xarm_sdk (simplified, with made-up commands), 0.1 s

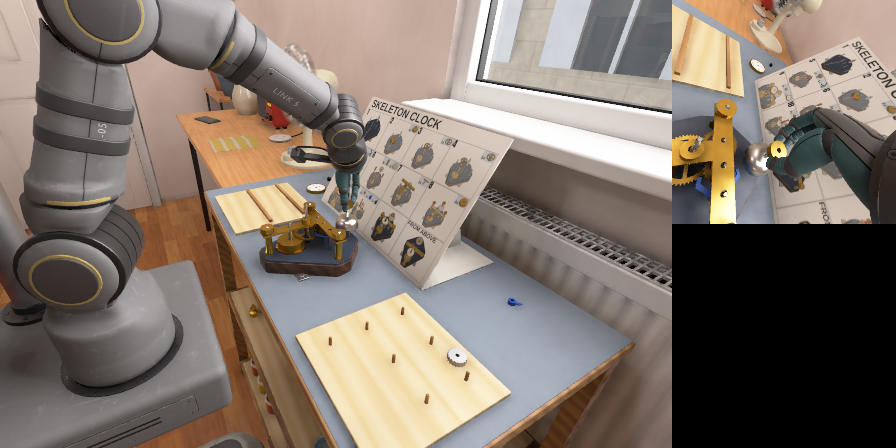R 482 120 109, 0 0 -100, 70 71 0, 20, tips 13 23 105, 20 55 105, 5 56 105. Base. Camera 154 -435 428, 41 76 -50, 88 -47 1
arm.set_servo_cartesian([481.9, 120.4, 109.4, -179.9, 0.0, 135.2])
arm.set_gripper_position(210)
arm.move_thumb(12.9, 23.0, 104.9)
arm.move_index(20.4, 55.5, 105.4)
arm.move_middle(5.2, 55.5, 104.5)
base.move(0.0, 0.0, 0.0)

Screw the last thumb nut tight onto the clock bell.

arm.set_servo_cartesian([482.1, 120.1, 105.5, -179.9, 0.0, 135.2])
arm.set_gripper_position(54)
arm.move_thumb(14.0, 27.5, 104.1)
arm.move_index(20.1, 52.0, 104.6)
arm.move_middle(5.2, 55.0, 104.4)
